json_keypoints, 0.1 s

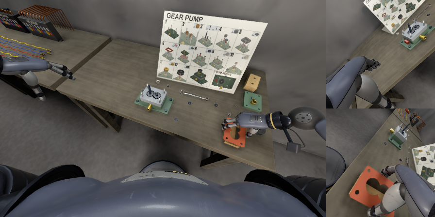R 317 -334 898, 0 0 -100, 40 92 0, 90, tips 15 -5 125, 24 100 125, 6 100 125, -10 41 62, -21 40 56. L 400 399 1093, 0 0 -100, -87 50 0, 96, tips 15 12 123, 21 -106 124, 4 -106 125, -13 -107 122, -28 -104 102. Base. Head 1 58. Camera 119 1 1411, 52 1 -85, 2 -100 0
{"right": {"points": [317.0, -334.3, 1018.2, 294.9, -384.6, 898.2, 338.9, -284.0, 898.2], "thumb": [15.0, -4.9, 124.5], "index": [24.2, 99.8, 124.9], "middle": [6.4, 100.2, 125.4], "ring": [-9.8, 41.1, 62.1], "little": [-21.4, 39.5, 55.9]}, "left": {"points": [400.2, 399.2, 1212.9, 350.1, 427.7, 1092.8, 450.7, 370.1, 1093.1], "thumb": [15.1, 12.0, 123.1], "index": [21.1, -105.7, 124.2], "middle": [4.0, -106.2, 125.3], "ring": [-12.5, -106.9, 121.5], "little": [-28.1, -104.4, 102.2]}, "base": [0.0, 0.0, 0.000], "head": [0.023, 1.019]}

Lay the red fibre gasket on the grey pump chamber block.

{"right": {"points": [323.8, -322.2, 1028.1, 300.1, -363.5, 908.2, 347.2, -280.8, 908.1], "thumb": [15.2, -1.6, 125.1], "index": [23.1, 97.1, 126.3], "middle": [6.4, 100.6, 125.6], "ring": [-9.9, 41.0, 62.2], "little": [-21.1, 39.5, 55.8]}, "left": {"points": [400.0, 399.6, 1212.9, 349.9, 428.1, 1092.7, 450.6, 370.5, 1093.1]}, "base": [0.1, 0.0, 0.000]}
